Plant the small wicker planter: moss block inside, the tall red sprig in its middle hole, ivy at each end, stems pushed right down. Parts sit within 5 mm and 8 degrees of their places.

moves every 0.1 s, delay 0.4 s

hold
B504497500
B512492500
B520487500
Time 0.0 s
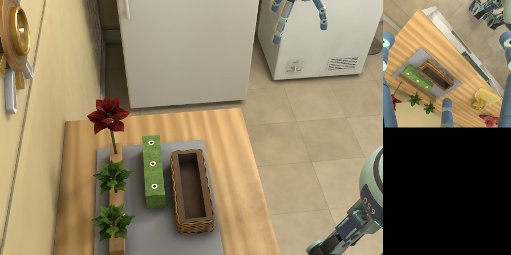C547 R566679501500600500543500410142t500418647i571541647m429541647e635628447

B520487500
B511492500
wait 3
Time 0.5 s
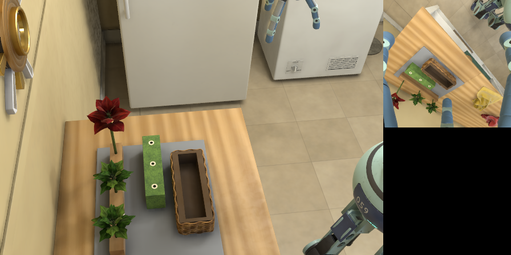C547 R557679502500600500543500410142t500418647i571541647m429541647e627628448

hold
hold
hold
hold
R492507496500502499500t500511500i491495500m509495500
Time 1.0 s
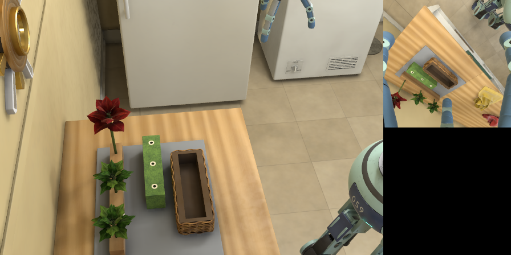C547 R557679502500600500543500410142t500418647i571541647m429541647e626628449

R481515492500505499500t500512500i490494500m510494500
R471523487499507498500t500511500i490495500m510495500
R465529483499509498500t500507499i491495499m509495499
R463532481500510498500t500506500i491495500m509495500
R462532481500511498500t500505500i492495500m508495500
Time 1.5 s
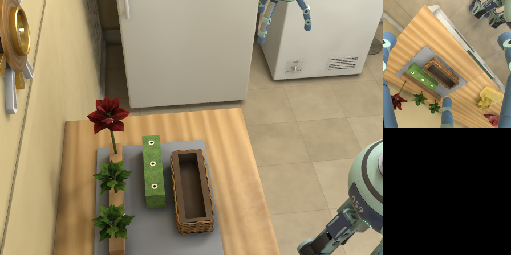C547 R554682500501600500539500408131t500427647i564537647m436537647e624629449

R462532481500511498500t500506500i496498500m504498500
R462534481500510498500t500505500i501500500m499500500
R463533480500510499500t500502501i492495500m508495500
R464533480500510500500t500501500i499499500m501499500
R465534480501510500500i498499500m502499500
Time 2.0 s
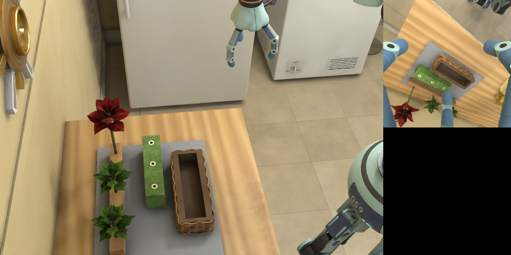C547 R534700490506600499521498402106t500437647i552530647m448530647e609635453

R464535480501511500500t500512499i489494499m511494499
R464535480501511500500t500502500i501501500m499501500
R465535481501510500500
R466536480501510501500
R467535480501510502500
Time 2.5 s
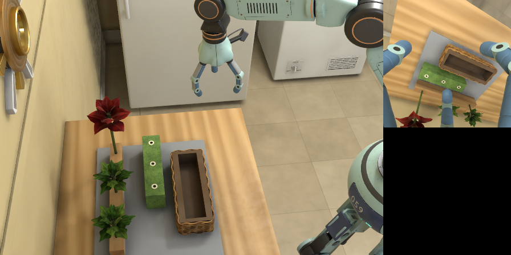C547 R514718479508600499501499400096t500442647i548528647m452528647e592646454

R467536480501510502500
R468537480501509503500
R470536481501509503500
R473533482500508503500
R480526486500506503500
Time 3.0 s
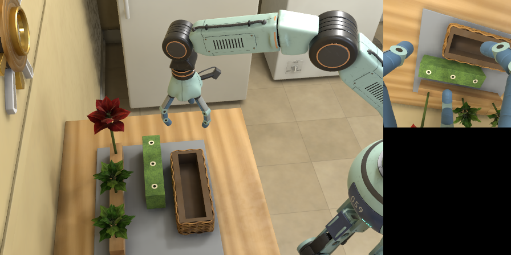C547 R495738468507600500482501402100t500442647i550529647m450529647e575662452

R488516492500504502500
R495508497
R498502499
hold
hold
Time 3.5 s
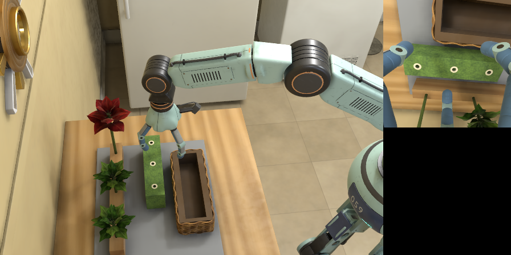C547 R483754459503600500469501405100t500442647i550529647m450529647e566676449

R496507498500501501500t500505500i497498500m503498500
R492515495500503502500
R489524492500505502500i497498500m503498500
R488527491500505503500i496498500m504498500
R492525493500504502500t500509499i487493499m513493499
R497518497500503501500t500500499i497498500m503498500
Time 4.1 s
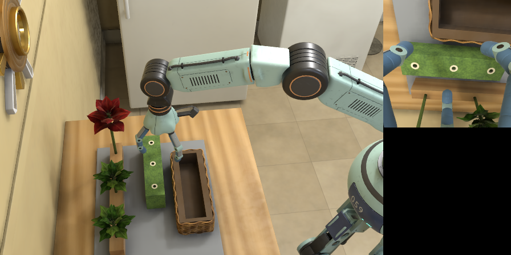C547 R481756458502600500468501405097t500444647i549528647m451528647e565678449

R499511499t500509499i489493499m511494499
R500505499t500496500i506503500m494503500
hold
Ri508505500m492505500
Rt500497500m496502500
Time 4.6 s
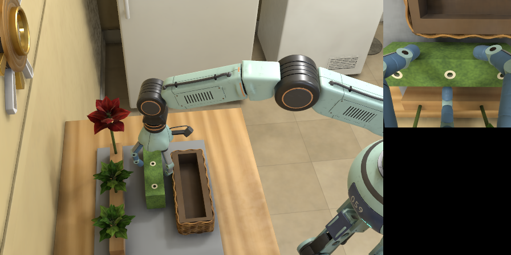C547 R477769455499600500461500408080t500450646i540524647m459524647e562685448

Rm499501500
Rt500506500i495497500m505497500
Rt500512500i490494500m510494500
Rm510494500
Rt500504500i495497500m505497500
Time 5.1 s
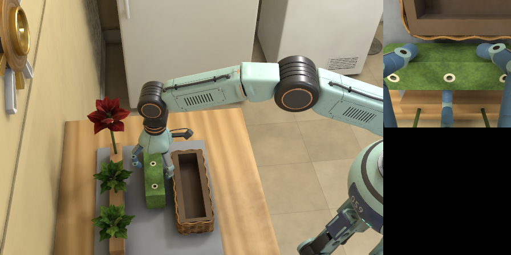C547 R477769455499600500461500408090t500447646i546526647m454527647e562685447

Rt500507499i490494498m511494498
Rt500512498i484491496m517490496
R501499500m517490496
R501490499t500513497i486494496m518489495
R502480497t500508498i492500499m514491497
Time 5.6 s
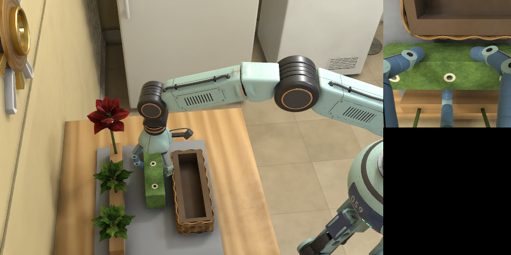C547 R477769455499600500461500408070t500457646i537521646m461522647e562685447

R507471493t500504499i495503500m511493498
R512467489500500499500t500501500i497505501m508494499
R518471486t500500501i498506500m507494499
R524479484t500499500i499505500m506495499
R530488483t500499500i500505500m506496499
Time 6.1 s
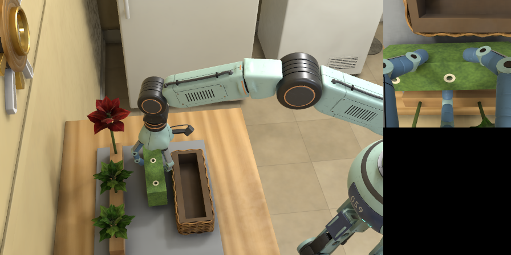C547 R478762453499600500461500408062t500463646i532515645m462523647e564679447

R535496482t500498500i501504500m505497499
R536501482
R534503484
R526503488
R516502492500500500500t500501500i497502500m507497499
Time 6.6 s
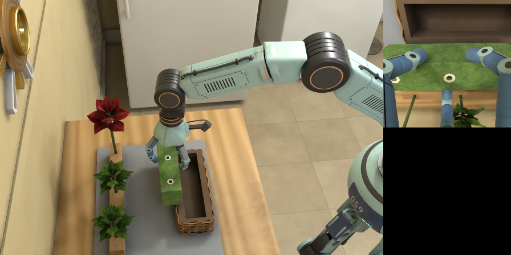C547 R492752444499600500461500408066t500461646i534518646m460523647e576661441

R508501496t500502500i497501500m507496499
Ri496501500
Rt500501500i497501500m507496499
Ri498502500m506497499
Rt500499500i499502500
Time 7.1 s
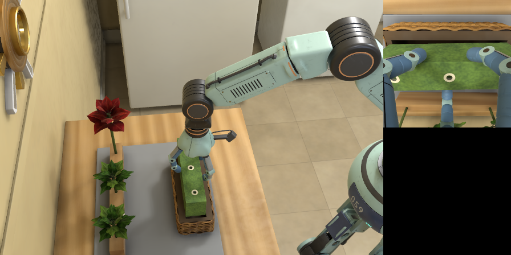C547 R505753439499600500461500408067t500460646i534518646m461523647e584652438

R500502501499501499500i500502500m505498499
R500504501498502499500
R499507501
R500509500t500501500i497501500m506497500
R500512500t500502500i496501500m507496500
R500516500m507496499
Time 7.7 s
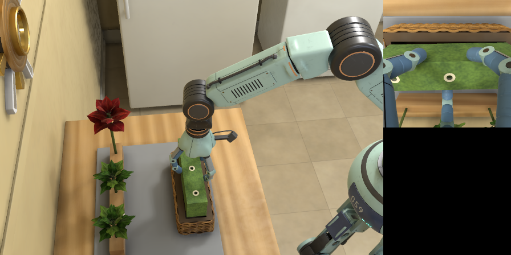C547 R505754439500600499460499408067t500460647i535518646m461523647e583653439

R501520500
R501519499t500500499i498502500m506497499
R501515499i499502500m505497499
R501510499t500499500
Rt500500501
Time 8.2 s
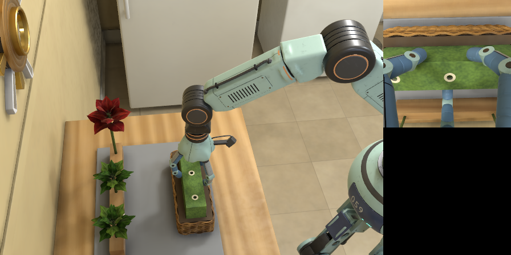C547 R505761439500600499459499409067t500460647i534518646m461523647e580655439

R501501500t500503500i496500499m509495499
Rt500504499i496499499
Rt500503499m508495499
Rt500501500i498500500m505497499
Rt500499500i499500500m502499500
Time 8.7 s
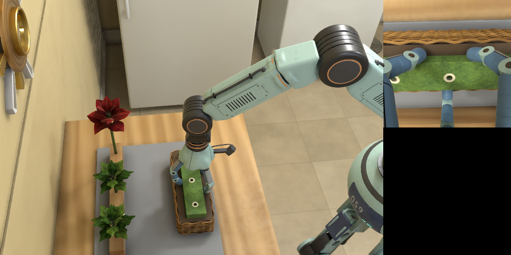C547 R505767439500600499459499409067t500460647i534518646m461523647e579657439

R500500500t500498500i501501500m499501500
Rt500496500i503502500m498502500
Rt500494500i505503500m496502500
Rt500489500i511507500m491505499
Ri509506500m494503499
Ri506505500m499500500
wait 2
R500499500
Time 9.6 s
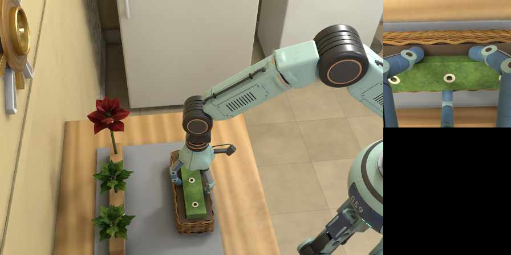C547 R505767439500600499459499409082t500452646i541522646m454527647e579657439

R500497500
R500494500
R500487500
R500482500
R500481500
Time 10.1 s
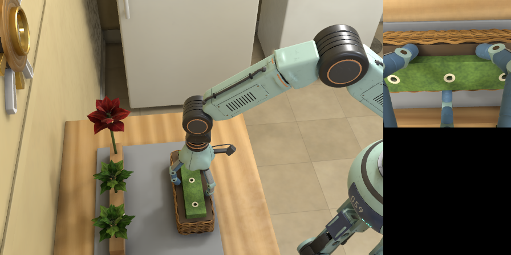C547 R505767438500600499459499409087t500449646i544525646m455526647e579657439

R500482500
R500486500
R500493500
R500497500
hold
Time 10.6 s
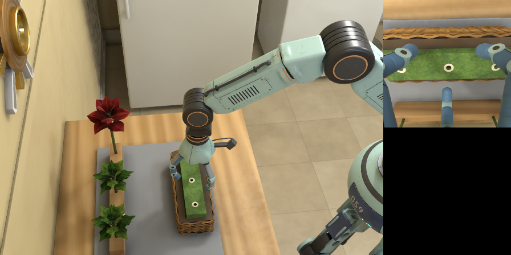C547 R505758438500600499459499409087t500449646i544525646m455526647e582653439

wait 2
Rt500509501i494497501m507496500
Rt500504503
Rt500509501i494497501m507496500
Rt500516497i494497500m506497500
Rt500516497i494496500m506497500
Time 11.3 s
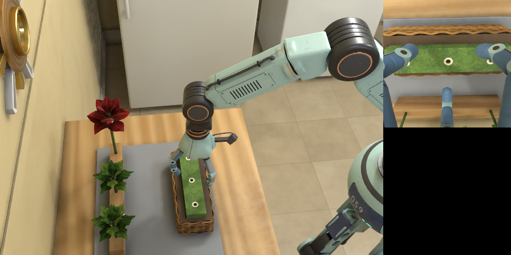C547 R505755438500600499459499409087t500449646i544525646m455526647e583653439

Rt500515496i494496500m505497500
Rt500515494i494497500m505497500
Rt500514494i494497500m505497500
Rt500514493i494497500m505497500
Rt500511495i495497500m505497500
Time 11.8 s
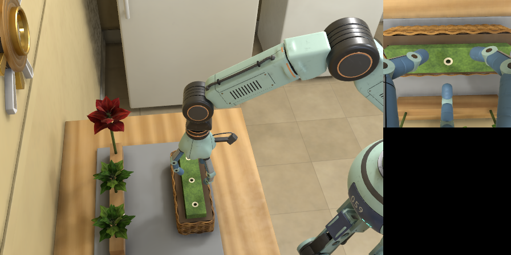C547 R505755438500600499459499409059t500468645i535520647m465520647e583653439

Rt500510496i494497500m505497500
Rt500509497i495497500m505497500
R499500500t500508497m504497500
R497499501500502503500t500508496
R494499503500505506500t500508496m502499500
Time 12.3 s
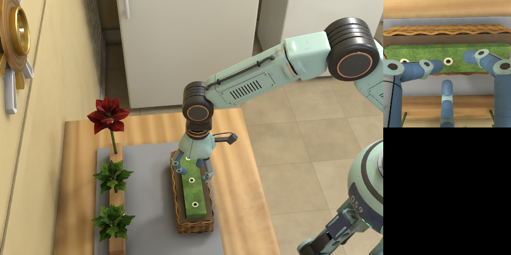C547 R505755438500600499459499409035t500488637i527516647m472516647e583653439

R490498505500509509500t500508496
R487499506501512512500t500507496
R486499506501512513500t500507496
R486498505500512514500t500508493
R486498506499512514500t500509491
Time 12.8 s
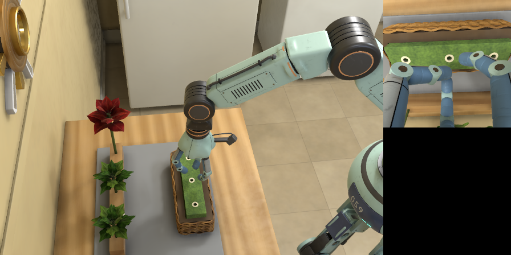C547 R503755439494600499455496411021t500501631i523514647m477513647e584651439

R487499507499512514500t500509493
R487500507499511514500t500508492
R487500507498511515500t500508492
R487500508497511515500t500508492
R487499508497510515500t500506492
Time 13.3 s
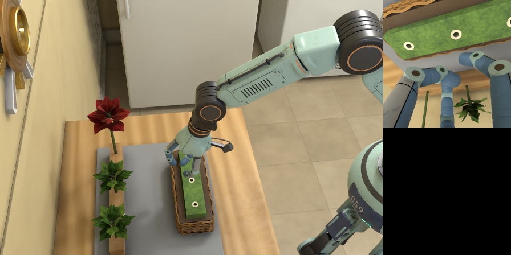C547 R494754443469595502438482424029t500514622i523513647m477513647e588648439

R487500509496509515500
R487500510495508515500t500502496
R487500511494508515500t500501497
R487500512492507515500t500501497
R488501513491506514500t500501497
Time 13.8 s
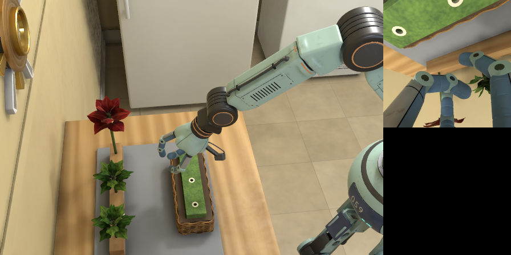C547 R486754447445583506432460439036t500525610i523513647m477513647e589647440

R487501513489505514500t500501497
R487500514489504515500t500501497
R487500514489503514500t500501497
R487500515488502514500t500500497
R487500515487502514500t500500498
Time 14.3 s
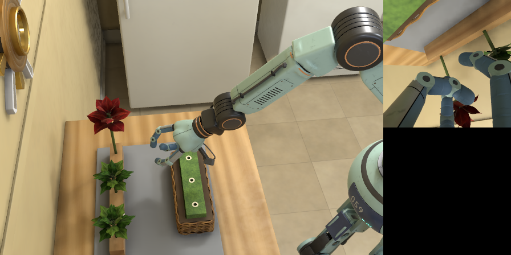C547 R478753453425567504439434456037t500527605i523513647m477513647e586650444

R487500515487502513500
R487499516488501513500t500501501
R487499515488501513500
R488500514488501512500
R492500511492500509500
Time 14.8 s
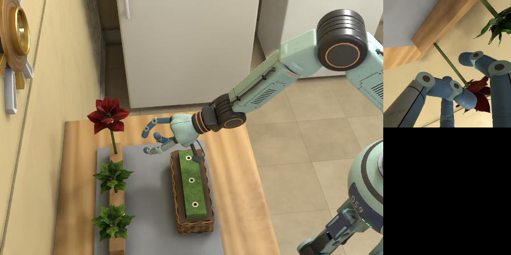C547 R471753461411545495457413477038t500528601i523513647m477513647e579657451

R496500506495500505500
R498500503497500503500
hold
hold
R500500500
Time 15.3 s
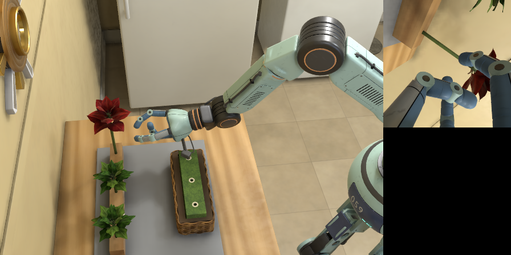C547 R465752467404526489475403495039t500529602i523513647m477513647e574665457

R498500500
R491501499
R482503499
R471504498
R465504497
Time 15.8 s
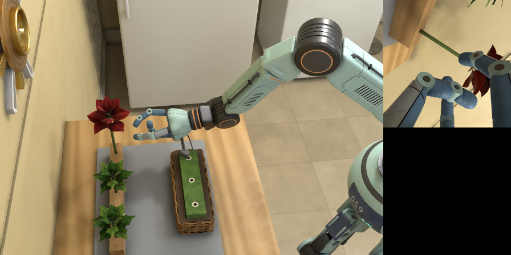C547 R464752468403523489477403497039t500529602i523513647m477513647e573666458

R470503497
R479502498
R489501499
R495501500
hold
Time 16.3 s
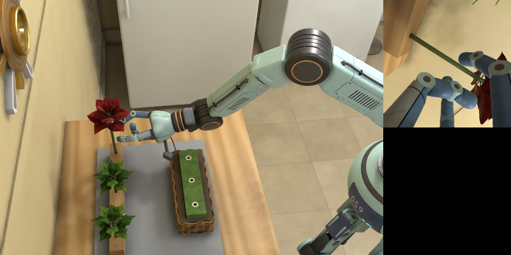C547 R450754467404524488477403497039t500529602i523513647m477513647e568675457

hold
hold
Ri496497501m504498501
Ri493496497m507496497
Ri492495497m508495497
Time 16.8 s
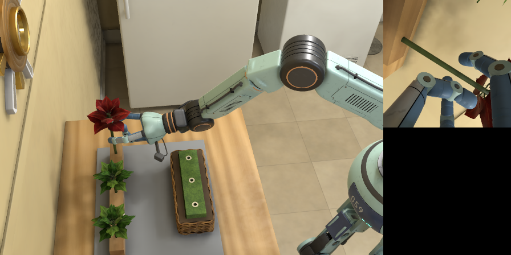C547 R447754466403524489477403497039t500529602i523513647m477513647e566677457

Ri492495496m508495496
Ri492496496m508495496
Ri492496496m508496496
Ri492496496m507496496
Ri493496496m507496496
Rt500499499i493496495m507496495
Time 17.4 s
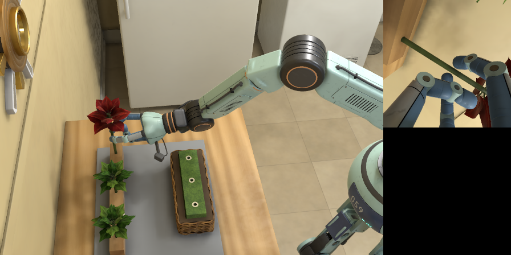C547 R447754466403524489477403497023t500529602i513507644m487507643e566677457

Ri493496495
Ri493497496
Rt500499499m506498497
R500499500t500499499m506499497
R500491500t500500498
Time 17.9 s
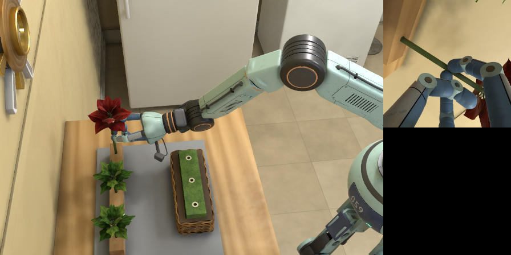C547 R447754466403523489477403497016t500528602i509504641m491504640e567677457

R500481500
R500474500
R501471499
R504469498
R510471496
R523479490500499501500
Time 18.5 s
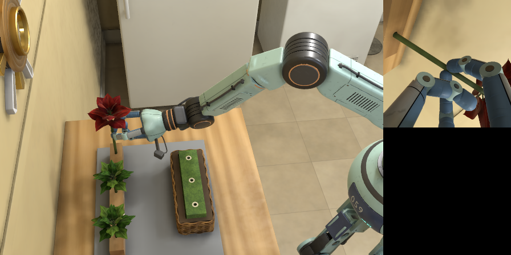C547 R447748466403523489477403497015t500528599i509503640m491503640e569672456

R535487484499498502500
R540493480499498502500
R542497479499498501500
R542499479499498501500
R542500478500499501500
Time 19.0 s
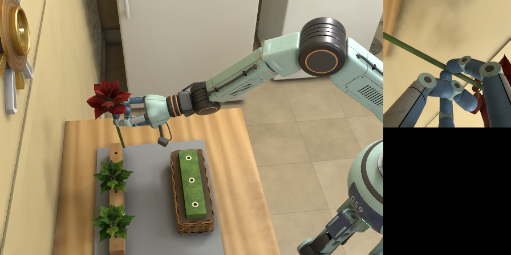C547 R454734463403523488478403497015t500528599i509503640m491503640e578659453

R542500477
R541500476
R541500475501501500500
R540500476501502500500
R535501479
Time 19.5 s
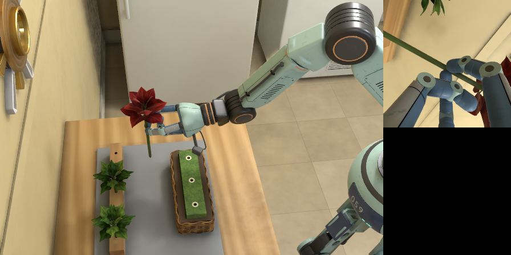C547 R477733452403520485480402498015t500528599i509503640m491503640e588648448

R528502482501501499500
R519502488
R512501492500501500500
R505501496
hold
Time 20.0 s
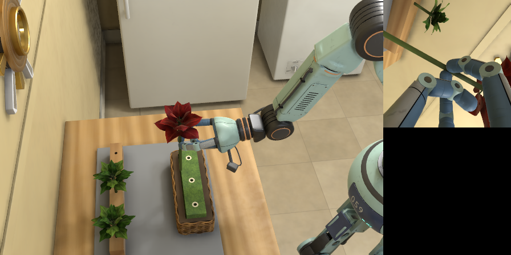C547 R498733440403520488480402497015t500528599i509503640m491503640e598641441

hold
R500501499
R500501498
R500501497
R500501496
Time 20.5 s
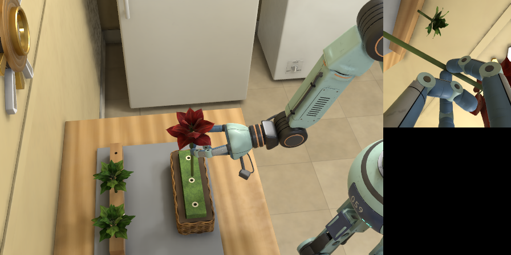C547 R502733437403521489479402497015t500528599i509503640m491503640e599640439

R500501496
R500502497
R500503499
R500504500
R500507500
